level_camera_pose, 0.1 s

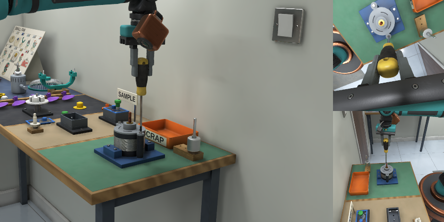R -58 186 1128, 1 100 0, 90 -1 44, 31. Camera 442, 1 25 97, 100 -4 0
R485547532501600500590499544031

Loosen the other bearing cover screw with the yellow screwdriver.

R485548532500600500600500502022
